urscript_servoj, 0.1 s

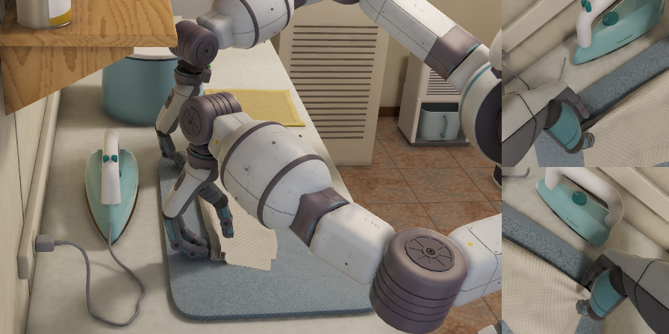R joints -16 138 44 90 115 -69 34, 771 -285 48, -52 0 -86, 86 0 -52, 34, tips 21 31 153, 30 86 155, 5 86 155. L joints 125 30 -77 88 84 -100 57, 775 54 49, -51 0 -86, -86 0 51, 34, tips 21 -31 153, 30 -85 154, 6 -85 155. Torso joints 289. Camera 938 1306 851, -16 -87 -46, -99 15 6
servoj([-0.2856, 2.4151, 0.7704, 1.5665, 2.0098, -1.2015, 0.5911]) # right
rq_move(181) # right
set_thumb([0.021, 0.031, 0.153]) # right
set_index([0.030, 0.086, 0.155]) # right
set_middle([0.005, 0.086, 0.155]) # right
servoj([2.1870, 0.5231, -1.3411, 1.5334, 1.4658, -1.7386, 0.9884]) # left
rq_move(182) # left
set_thumb([0.021, -0.031, 0.153]) # left
set_index([0.030, -0.085, 0.154]) # left
set_middle([0.006, -0.085, 0.155]) # left
set_torso([0.289])

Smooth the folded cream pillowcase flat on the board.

servoj([-0.2487, 2.3974, 0.7665, 1.6063, 1.9624, -1.1543, 0.6261]) # right
set_index([0.030, 0.085, 0.155]) # right
set_middle([0.006, 0.086, 0.155]) # right
servoj([2.2043, 0.5347, -1.3325, 1.5713, 1.4239, -1.7154, 0.9934]) # left
